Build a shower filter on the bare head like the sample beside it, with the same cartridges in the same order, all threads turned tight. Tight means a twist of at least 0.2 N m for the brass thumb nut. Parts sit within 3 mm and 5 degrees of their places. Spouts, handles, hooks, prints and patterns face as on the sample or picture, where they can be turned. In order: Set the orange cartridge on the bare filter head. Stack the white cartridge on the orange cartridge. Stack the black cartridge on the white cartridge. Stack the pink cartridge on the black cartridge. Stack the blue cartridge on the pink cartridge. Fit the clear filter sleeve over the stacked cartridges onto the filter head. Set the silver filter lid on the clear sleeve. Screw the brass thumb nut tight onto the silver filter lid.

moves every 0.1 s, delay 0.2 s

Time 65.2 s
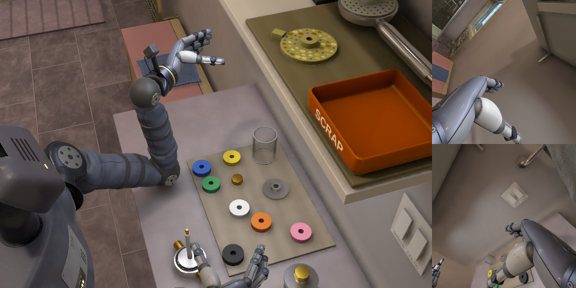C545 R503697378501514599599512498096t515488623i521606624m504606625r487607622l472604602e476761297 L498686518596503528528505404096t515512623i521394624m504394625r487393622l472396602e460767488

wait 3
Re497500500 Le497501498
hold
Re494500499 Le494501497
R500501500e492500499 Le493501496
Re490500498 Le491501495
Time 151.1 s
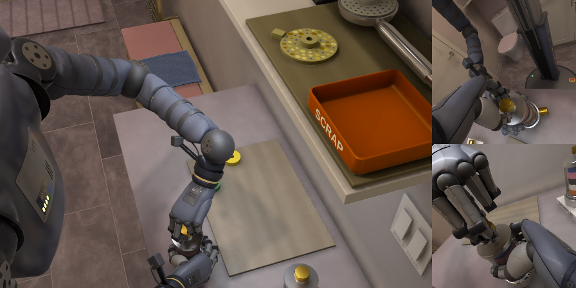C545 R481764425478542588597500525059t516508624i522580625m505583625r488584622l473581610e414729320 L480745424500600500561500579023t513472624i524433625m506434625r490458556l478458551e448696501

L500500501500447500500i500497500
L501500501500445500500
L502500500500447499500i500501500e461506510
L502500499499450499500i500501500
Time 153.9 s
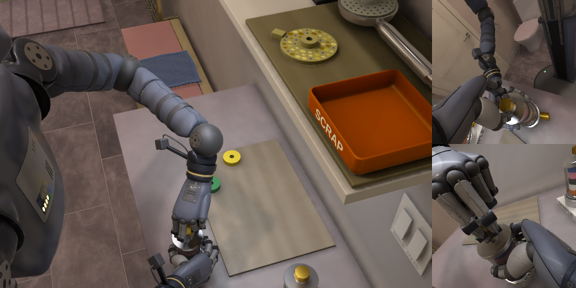C545 R481764425478542588597500525059t515508624i521580625m505583625r489584621l473581610e414729320 L481745424501600499536500593022t515470624i523433625m506434625r490458556l478459551e442695506

Lt500501500i500499500m501500500r500501500l500501501
Lt500502500i500498500m501498500
L499501501t501502500i500497500m500497500
Lt501503500i500497500m500496500
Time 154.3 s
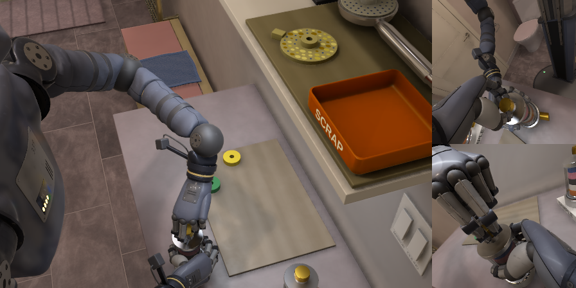C545 R481764425478542588597499525059t515508624i521580625m505583625r488584621l473581610e414729320 L481745424500600500536500593023t515471624i523433626m506433625r490458556l478458551e443695506

L501500500500498500500t501506500i500497500m500495500r500501502l501501502
L502500500500481500500t500505500m500497500r500501506l501501505
L502500500500459500500m500499500r500501505
L500500501500449500500m500501500e462503515
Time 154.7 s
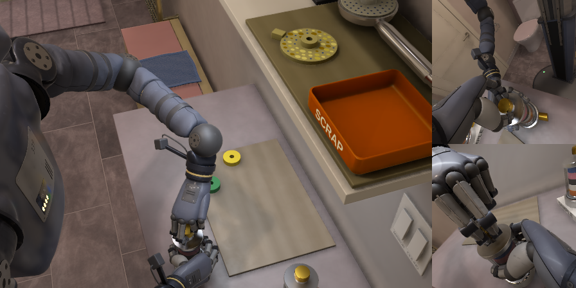C545 R481764425478542588597499525059t515508624i521581625m505583625r488584621l473581610e414729320 L480746424500600500535500594032t515476624i523429625m506428625r490459557l478460552e442695506

L500499500500448499500r500500502l500500502e458515504
L501500499500448499500r500500502e459523493
L502500499500448500500r500500502l500500502
L502500499500447500500r500500502
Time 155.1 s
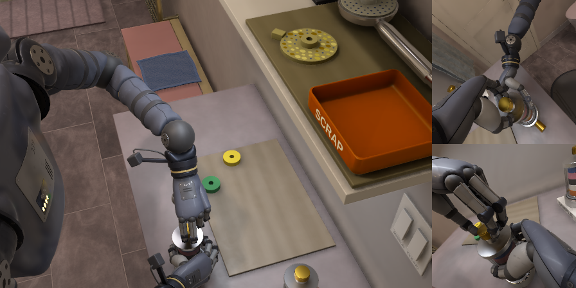C545 R481764425478542588597499525059t515508624i521581625m505583625r488584621l473581610e414729320 L480746424500600501468499595036t515479624i523428625m506428625r490460562l478461557e427698511

L502500500500445499500r500500502l501500502e468544457
L502500500501445499500r500500502
L501500500501445500500
L502499500501444500500
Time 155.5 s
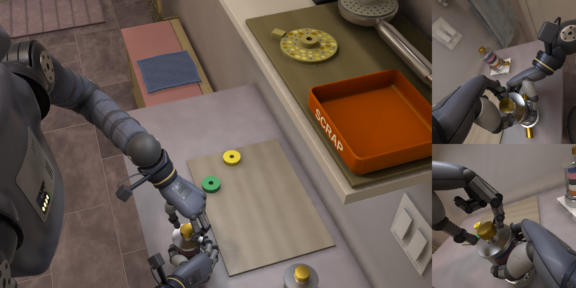C545 R481764425478542588597499525059t515508624i521581625m505583625r488584621l473581610e415729320 L480746424499600499409500542036t515479624i523428625m506428625r490460565l478461559e413712499

L502500500501444500500e496527427
L500500499501459500500
L500500499501482500500
hold
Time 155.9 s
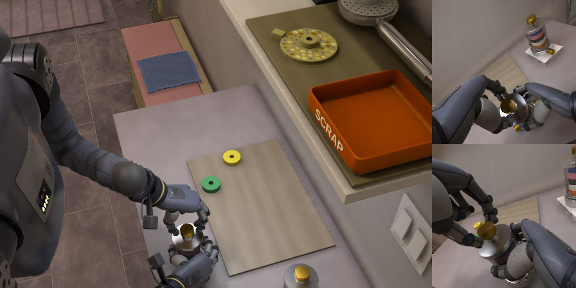C545 R481764425478542588597499525059t515508624i521581625m505583625r488584621l473581610e414729320 L480745424500600499408500461036t515479624i523428625m506428625r490460566l479461560e406728470

hold
hold
hold
hold
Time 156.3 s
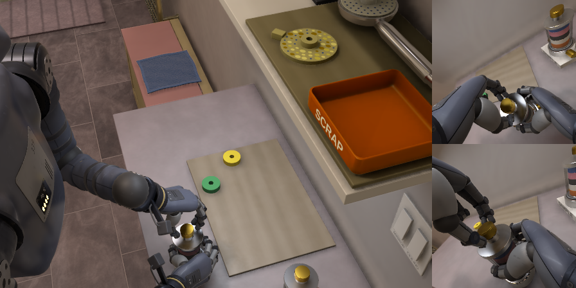C545 R481764425478542588597499525059t515508624i521581625m505583626r488584621l473581610e415729320 L480745424500600499415500447036t515479624i523428625m506428625r490460566l479461560e406729463

Rt499536494r499494500 L503501500
hold
hold
Li500501500
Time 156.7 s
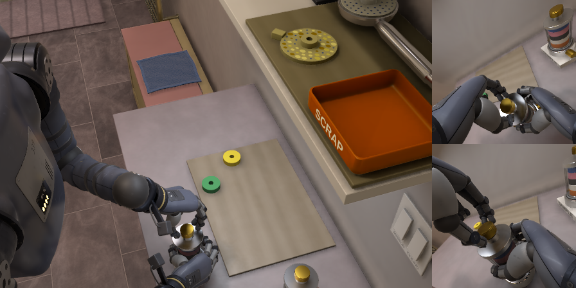C545 R481764425478542588597499525059t515508624i521581625m505583626r488584621l473581610e415729320 L480745424500600500415500447036t515479624i523428625m506428625r490460566l479461560e406729463

Lt500496500i500505500m500505500
L501501500500501500500
Li500505500m500505500
L501501501500503500500t500501500i500501500m499500500
L501501501500521500500t500496499i500502499m500501499r500500499l500500499
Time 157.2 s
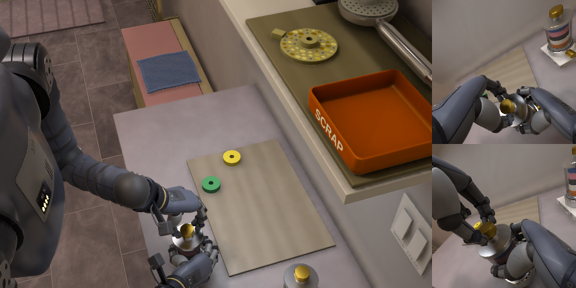C545 R481764425478542588597499525059t516508624i521581625m505583626r488584621l473581610e415729319 L481746424500600500415500447030t515476624i523432625m506431625r490460566l479461560e407729463

L501501501500541500500t501490498i500504498m500504498r500500497l500500497
L501500501500550500500t501488498i500505499e507475567
L502500502500552500500t500488497i499505499m500504499r500500497l501500497
L502500501500553500500t499488497i499506499m500505499r500500497
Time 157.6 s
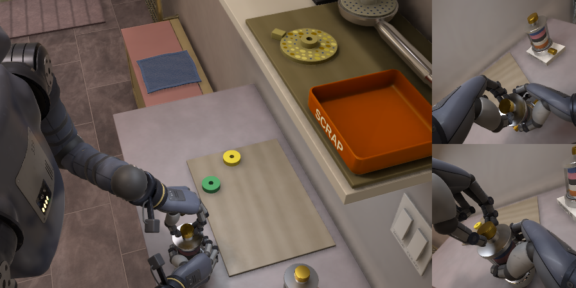C545 R481764425478542588597499525059t516508624i521581625m505583626r488584621l473581610e415729320 L480746424500600500403500477025t516475624i523434625m506434624r490460565l479461559e406726475

L502500501499553500500t499487496i499507498l501499498
L502500501499552501500t499486496i499509498m500507498r500500497l500500498
L501500501499552501500l500500498
L501500501499552500500r500499497l500500498
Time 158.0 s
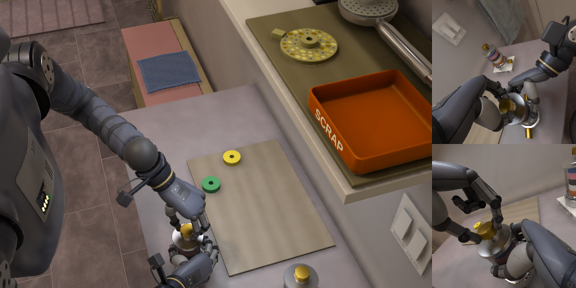C545 R481764425478542588597499525059t516508624i521581625m505583626r488584621l473581610e415729320 L480746424500600501416500554023t517473624i524434625m506435624r490460561l479460555e415710502

L502500502499552500500e534480506
L502500502499552501500l500499498
L501500501500553501500t499486497r499499498
L501500501500553500500
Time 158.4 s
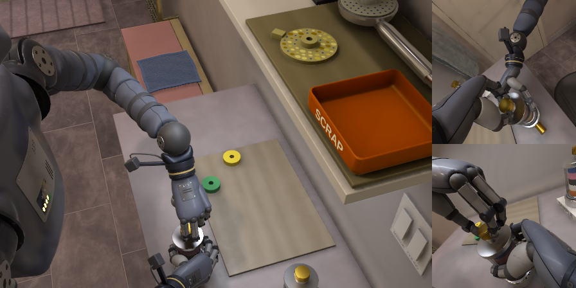C545 R481764425478542588597499525059t516508624i521581625m505583626r488584621l473581610e414729320 L480746424501600501478500598023t517472623i524434625m506434625r490459558l479460553e430697510

L501500501500549501500
L501500501500531501500m499508497r500498499l500499499
Lt500489497i499507498m499507498
Lt500492498i499506499m500505499
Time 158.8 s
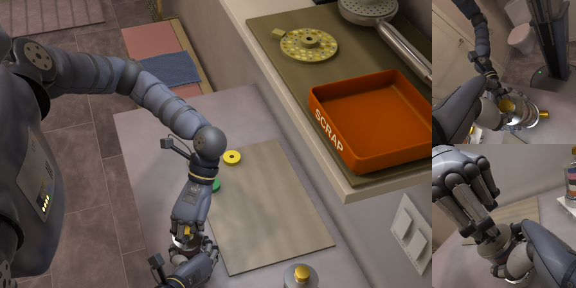C545 R481764425478542588597499525059t516508624i521581625m505583626r488584621l473581610e415729320 L480746424501600500545500589023t516472624i524435625m506434625r490459556l478459551e446696502

L501500501500500500500t500491497i499506498m500506498
Lt500489497i499507498m500507497
Lt500491498i499506498m500505498
Lt500497500i500502500m500502500
